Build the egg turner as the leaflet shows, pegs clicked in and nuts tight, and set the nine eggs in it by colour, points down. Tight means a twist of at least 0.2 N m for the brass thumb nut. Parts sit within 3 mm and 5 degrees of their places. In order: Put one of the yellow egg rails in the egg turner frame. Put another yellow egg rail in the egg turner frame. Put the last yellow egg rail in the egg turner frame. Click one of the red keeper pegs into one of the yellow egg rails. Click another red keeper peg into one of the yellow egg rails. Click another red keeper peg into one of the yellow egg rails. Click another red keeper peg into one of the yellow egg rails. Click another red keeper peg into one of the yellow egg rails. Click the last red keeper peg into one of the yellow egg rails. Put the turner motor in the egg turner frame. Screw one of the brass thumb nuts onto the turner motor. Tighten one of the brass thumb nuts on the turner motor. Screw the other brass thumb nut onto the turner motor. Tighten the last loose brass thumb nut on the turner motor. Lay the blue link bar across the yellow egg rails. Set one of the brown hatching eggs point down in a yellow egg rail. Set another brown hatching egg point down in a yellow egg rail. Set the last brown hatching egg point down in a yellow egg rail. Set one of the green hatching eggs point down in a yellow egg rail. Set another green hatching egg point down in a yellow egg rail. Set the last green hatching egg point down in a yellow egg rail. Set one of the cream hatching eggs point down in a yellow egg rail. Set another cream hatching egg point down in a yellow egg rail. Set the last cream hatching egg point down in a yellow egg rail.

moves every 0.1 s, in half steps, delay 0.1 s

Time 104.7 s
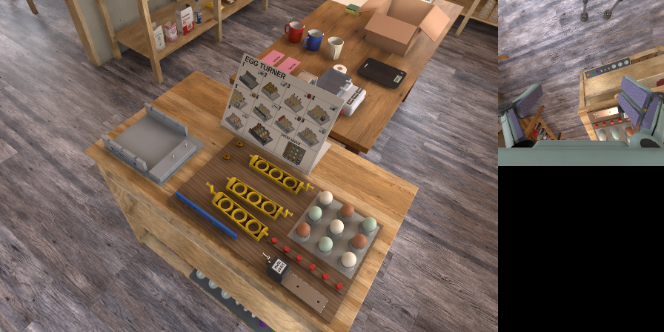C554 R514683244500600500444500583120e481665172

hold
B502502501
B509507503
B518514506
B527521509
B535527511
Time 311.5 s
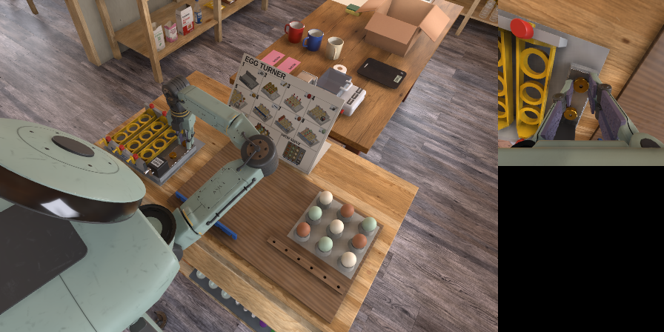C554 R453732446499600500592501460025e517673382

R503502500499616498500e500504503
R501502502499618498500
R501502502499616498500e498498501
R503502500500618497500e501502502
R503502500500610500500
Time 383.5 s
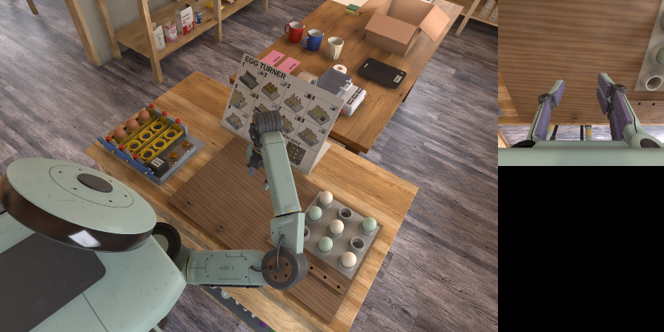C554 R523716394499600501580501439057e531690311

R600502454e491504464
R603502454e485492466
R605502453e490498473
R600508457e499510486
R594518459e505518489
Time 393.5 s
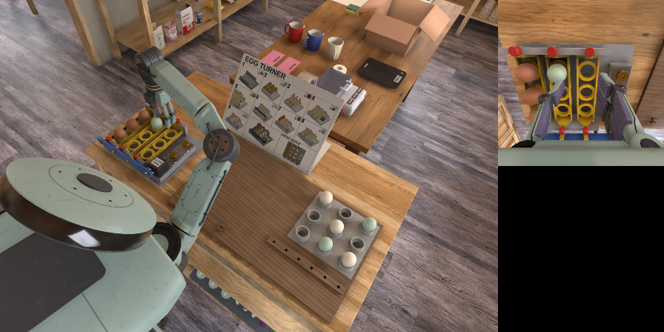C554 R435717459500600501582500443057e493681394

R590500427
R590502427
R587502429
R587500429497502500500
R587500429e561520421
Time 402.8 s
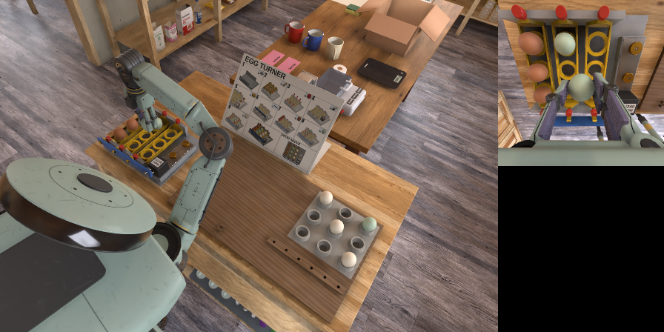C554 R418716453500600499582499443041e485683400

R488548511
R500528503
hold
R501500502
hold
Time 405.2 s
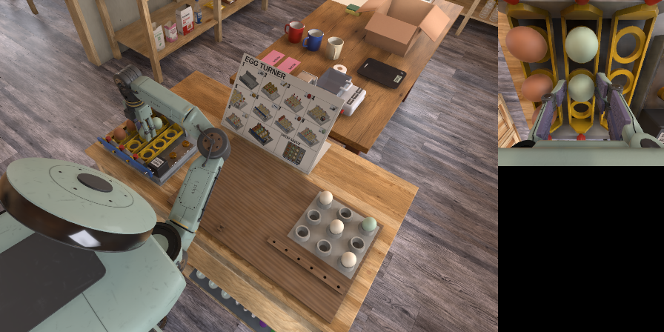C554 R413733457500600500582500442050e484690404

R500484500e501488502
R500468500e501470502
R500454500e500454500
R500446500e497450500
R500448500e497452500
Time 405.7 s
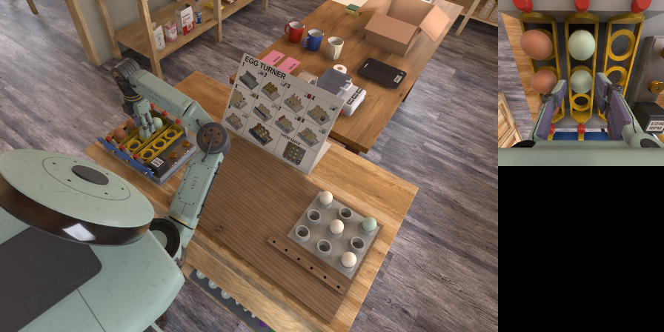C554 R413725457500600500582500442050e484685404

R500450500e499452498
R500456500e500456500
R500458500e500456500
R500458500e500458500
R500464500e503462500
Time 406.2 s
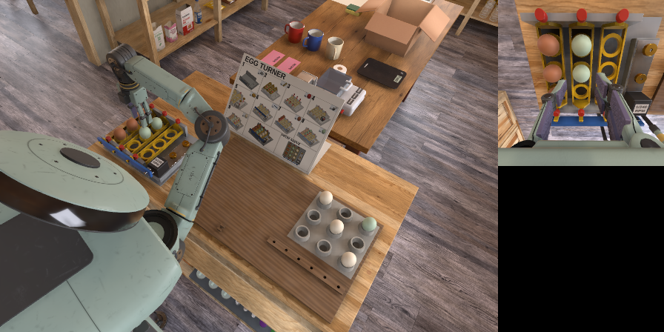C554 R413713457500600500582500442050e484673404

R500480500e504474502
hold
hold
hold
hold
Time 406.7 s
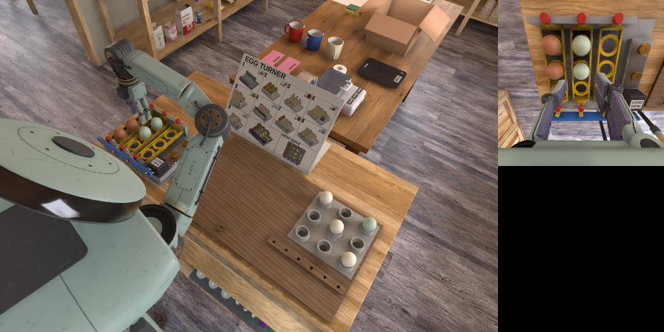C554 R413709457500600500582500442050e485667404

R503498498500500500507
R528500487
R556502474
R580502464
R594502456
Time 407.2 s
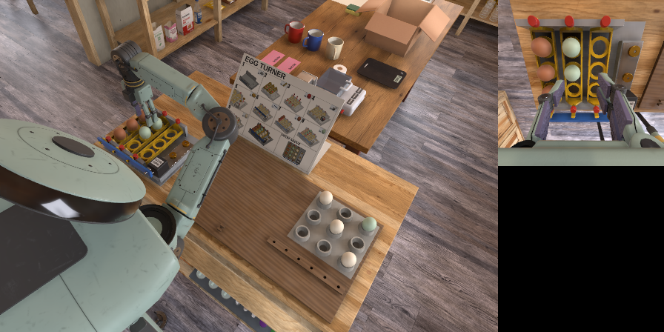C554 R421710453500600500582500442057e490667402

R599504452
R605504450
R603502452e578514430
R603502452499502498500e574518428
R602504453
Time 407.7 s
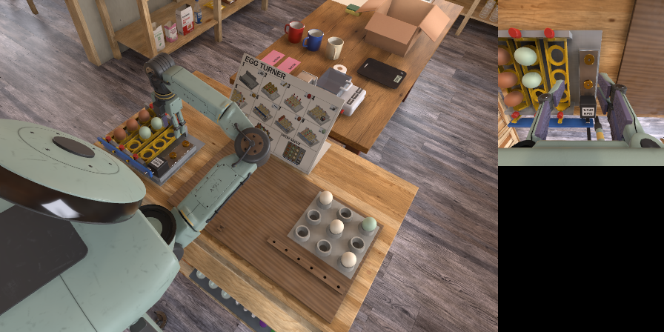C554 R447710441500600501582501442057e512668385

R602504453
R603504452
R603504452
R603504452e543508406
R602504453e532496402
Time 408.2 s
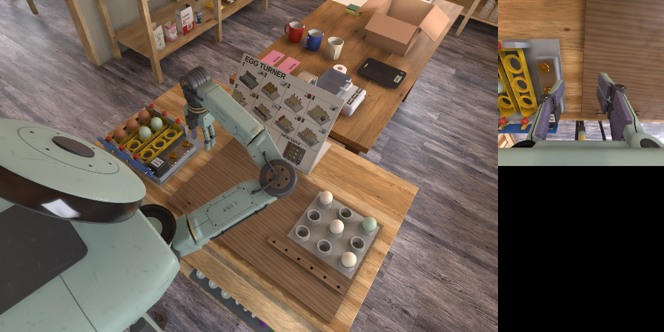C554 R474711429500600501581501442057e529673363

R602502453499502498500
R603502452
R599504452e513494409
R602504453e507492408
R603502452499502498500
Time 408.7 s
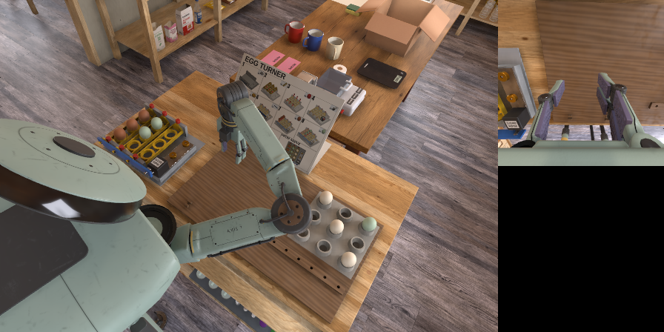C554 R500712416500600501581500441057e536674338

R600504454e500502423
R602504453e493490426
R603502452e493498433
R602502453500502500500e496512444
R602504453e496512451
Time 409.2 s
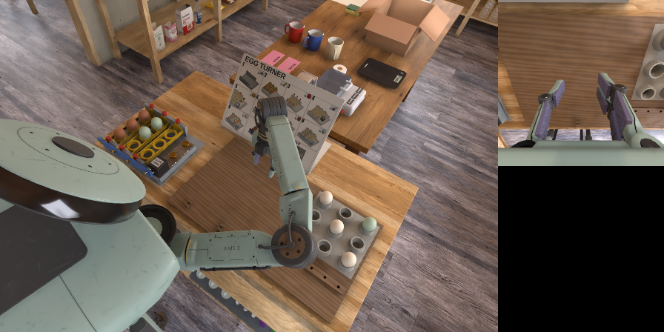C554 R527713404500600501580500441057e535674318

R601504451e487490452
R601504451e485486456
R603504452
R605504453499502498500
R602504453
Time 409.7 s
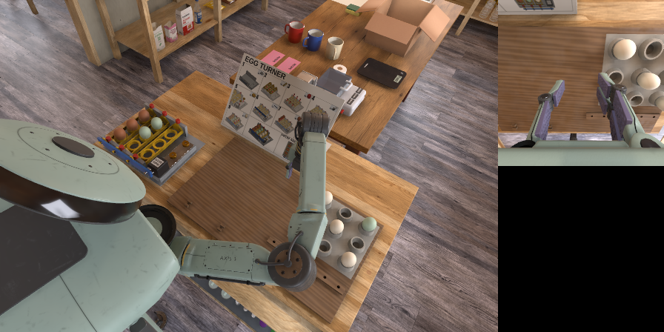C554 R554714391500600501580501440057e533675306

R599504452
R602504453
R605504453
R601504456500502497500
R600504454
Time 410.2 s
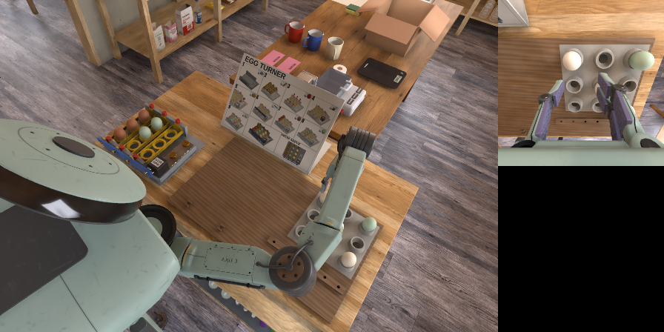C554 R581715379499600500579501439057e534678305

R600508454
R599512455
R592520460499500498500
R578526465
R551534478
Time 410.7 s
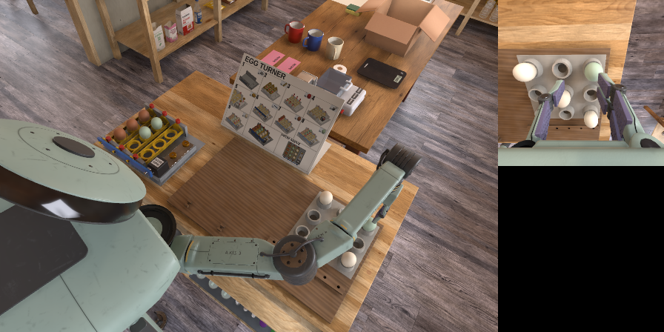C554 R605718367499600500579501439057e536680312

R526538491
R507524502
R501510502
hold
hold
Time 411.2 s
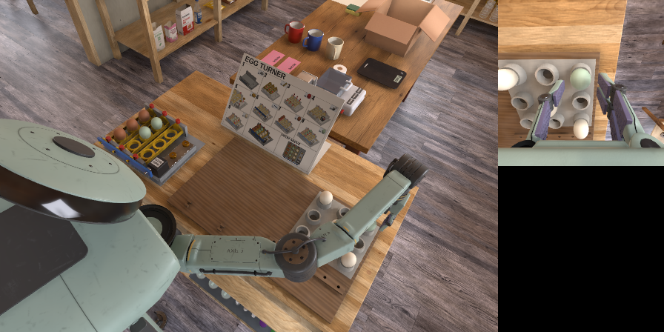C554 R610724365500600500579500439057e537683315

hold
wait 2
R498522501
R498544501
R500550500
R500536500
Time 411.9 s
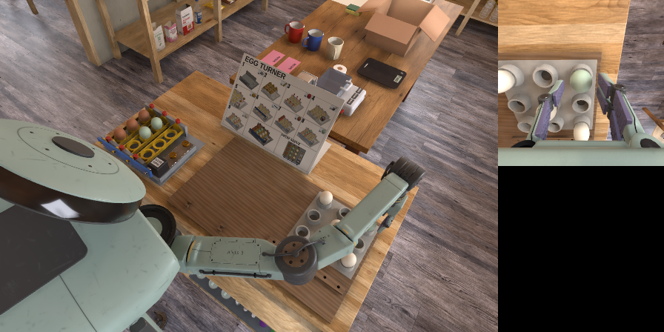C554 R610729365500600500579500439057e538685313

R499520498
hold
hold
R498500501500500500482
hold
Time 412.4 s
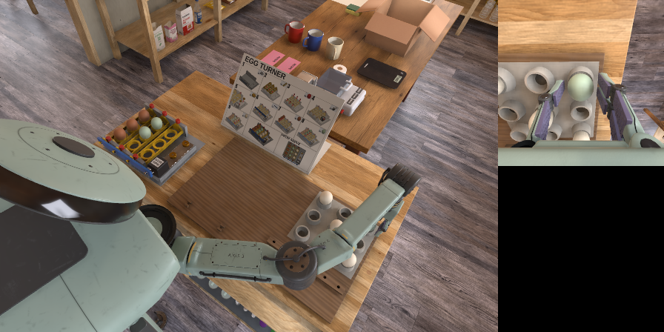C554 R610734365500600500579500439057e538688312

hold
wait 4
R500500500500500500497
hold
hold
hold
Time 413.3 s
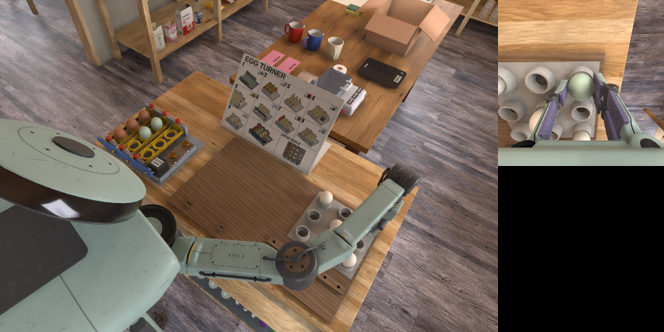C554 R610734365500600500579500438041e538688312

hold
R501478502
R498454501
R483426507
R464412512
R436420524
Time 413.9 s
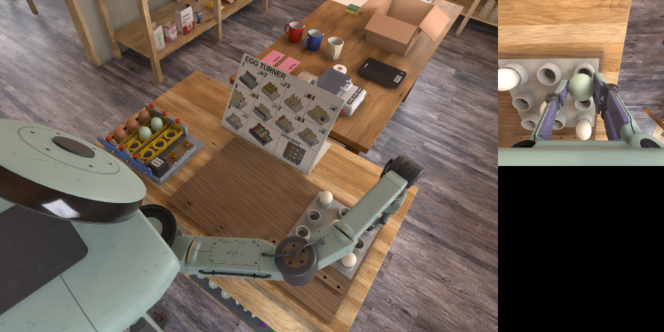C554 R608723366501600500579500439041e537683313

R413442534
R400470539
R390484543
R387494543e492498472
R388498543
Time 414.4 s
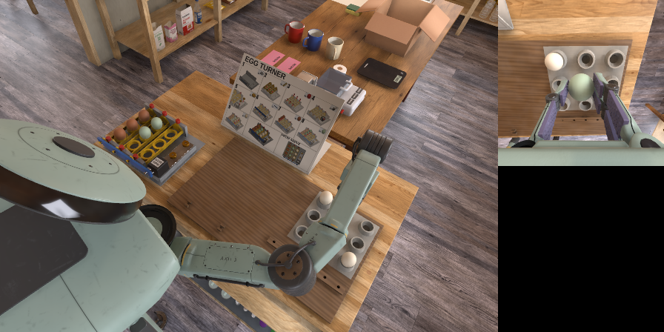C554 R584712375502600500579499439041e533676305

R388500543501498504500
R390502543
R389500544
R389500544
R390500543
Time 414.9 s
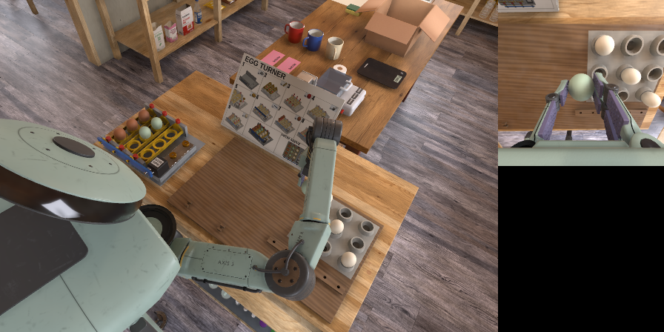C554 R555712386501600500579499439041e532674301

R389502544501498502500
R389502544
R387500546
R389500544
R387500546
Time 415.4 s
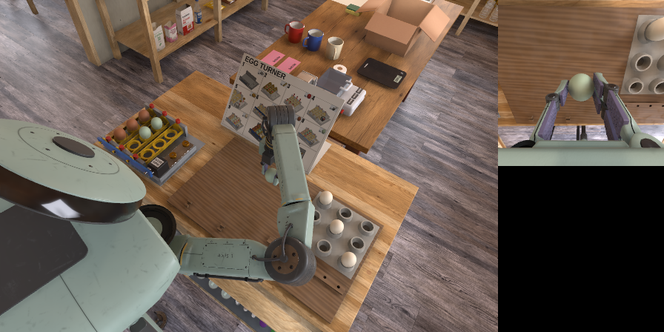C554 R527712397501600500580499440041e531669307

R389500544501498502500
R391500545e509498570
R391498545e513510582
R389500544e506504590
R388500543e503510599
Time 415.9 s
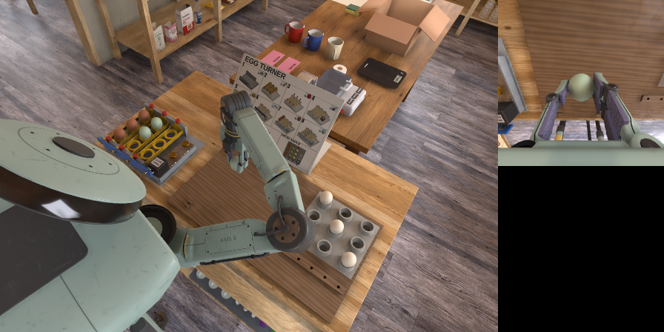C554 R498712408501600500580500441041e532666324

R390500543e493502599
R391500545500498503500e482490600
R392500542e476498607
R390500543e470502608
R390500543e463508612
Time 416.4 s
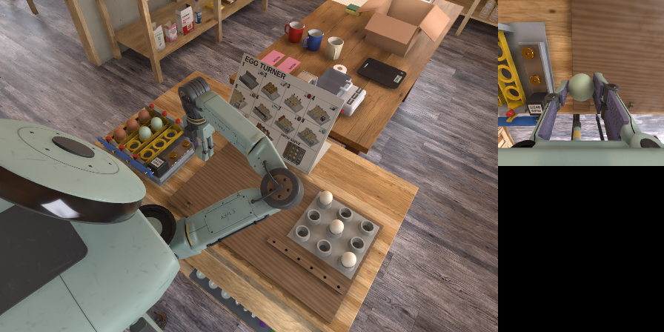C554 R469712419500600500581500441041e529665350

R390498543e454508610
R388500543501498502500e442500604
R390500543e434492593
R390500543503498500500e428508598
R392500542e426514592
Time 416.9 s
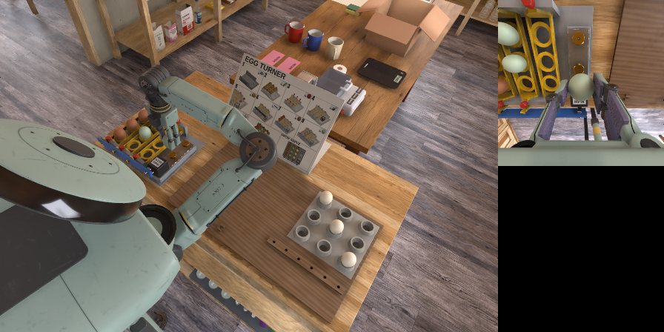C554 R440712430500600500581500442041e516665378

R390504543e417506583
R390510543
R396518541
R407536536
R427550529
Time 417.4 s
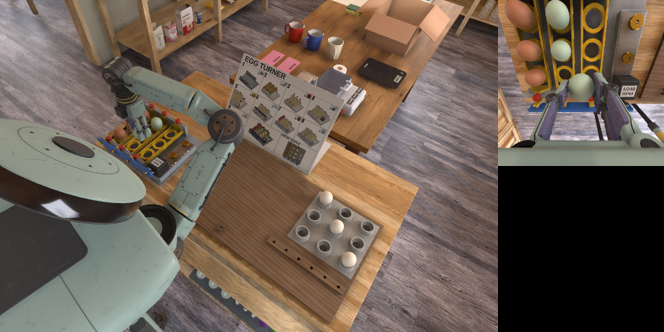C554 R412715441500600500582500442041e494666399

R459554518
R483548510
R500528503
hold
R502500499500498500500
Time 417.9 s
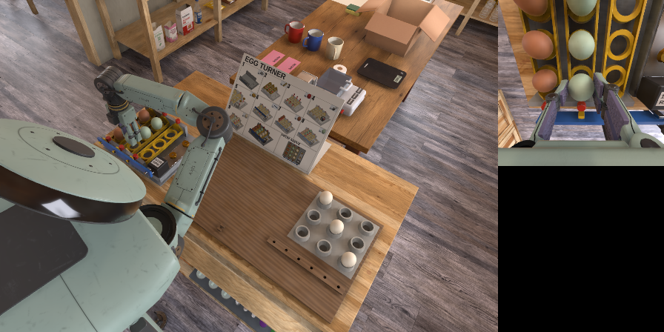C554 R404726444500600500582500442041e486670405

R500498500
R500500500500500500500
hold
hold
hold
R500516500
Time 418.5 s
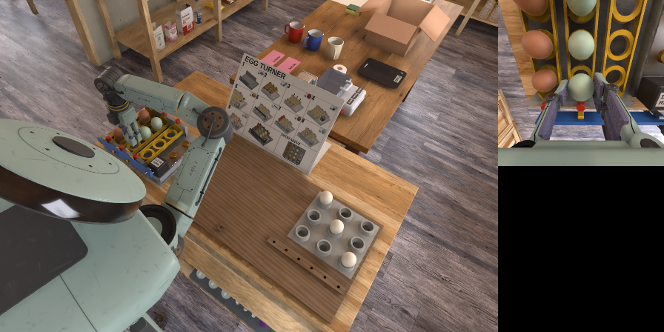C554 R404725444500600500582500443041e486670405

R500532500
R501536502
R501526502
R500514500
R500506500
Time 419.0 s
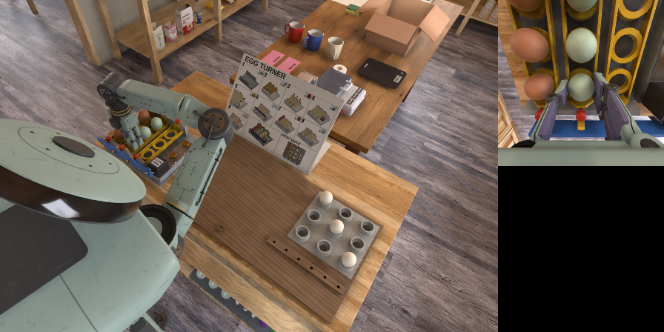C554 R404732444500600500582500443041e486673406

hold
R500502500500500500509
hold
hold
hold
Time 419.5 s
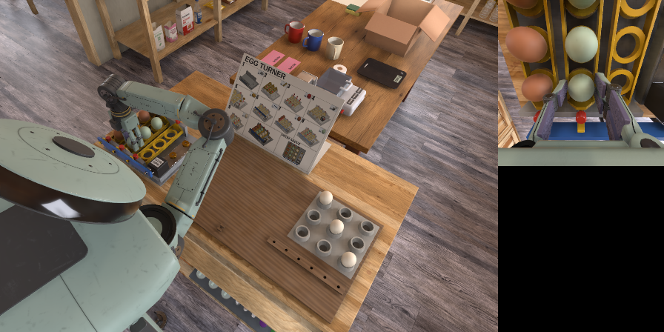C554 R404733444500600500582500443050e487673406

hold
hold
R500472500
R504446499
R528428492
R559432482500500500507e545478467
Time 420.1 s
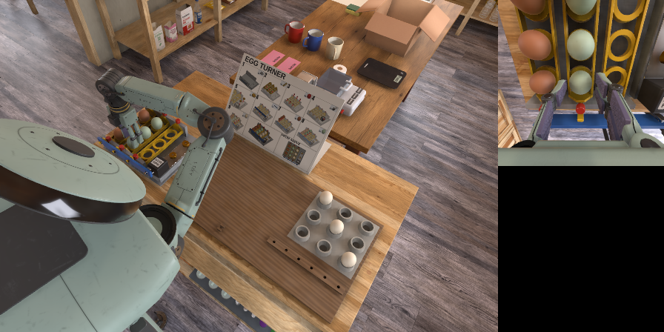C554 R405725444500600501582500443050e486671405

R587450473
R601474468
R605490468
R608496465
R608500465497502500500
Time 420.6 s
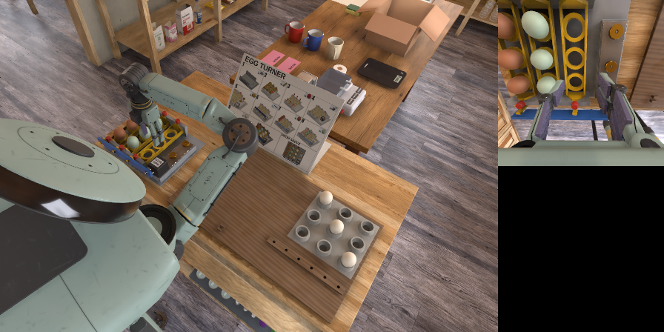C554 R429716437500600501582501443057e504668392

R610500464
R607500466e567522426
R608500465e564526421
R608502465499502498500e557524419
R607502466e550524419
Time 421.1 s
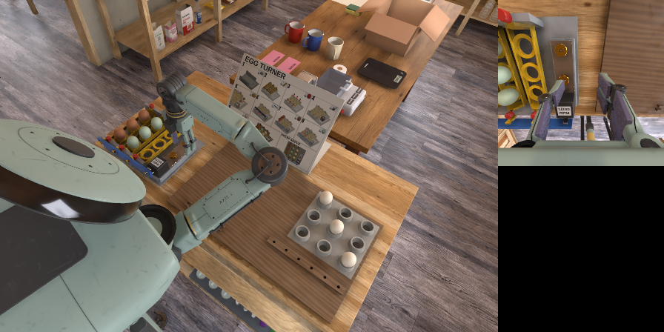C554 R457716428499600501581501442057e523672372

R610500467e545520413
R607500466e532496405
R608500465e527494401
R607500466499502498500
R605502468e515502415
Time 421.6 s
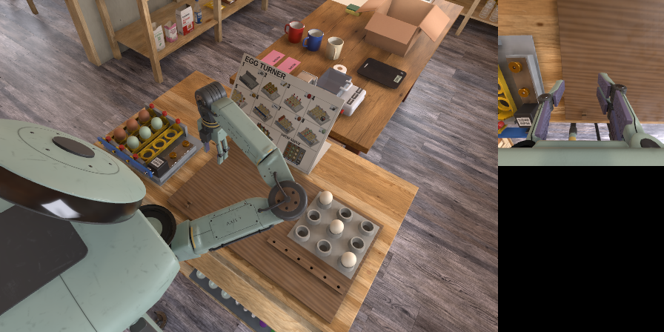C554 R485716419500600500581500441057e534675348

R608500468e507490411
R608498465e504496420
R607500466500502500500e504508430
R607502466e495490432
R607500466e492488439
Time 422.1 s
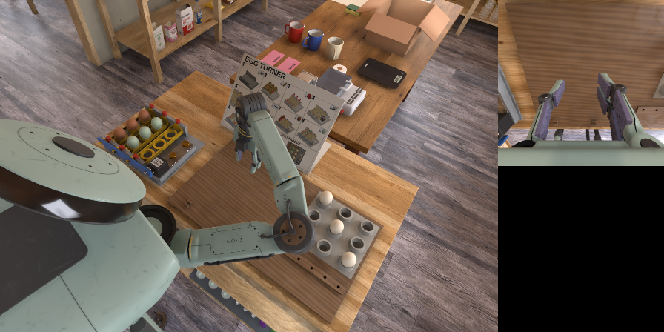C554 R513716410499600500580501440057e537676327

R607498466
R608500465499502498500
R610502467
R607500466
R605500468e490486473
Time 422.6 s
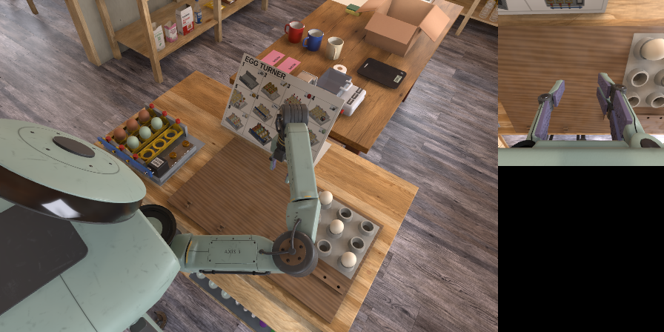C554 R541716401499600500579501439057e536677315

R605502468500502497500e490480483
R607502466
R607508466
R598516471
R584526476
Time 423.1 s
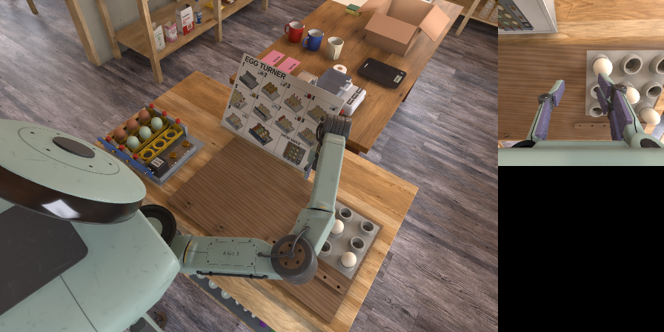C554 R569717392499600500579501439057e535676311

R554532485
R527536493
R506524501
hold
hold
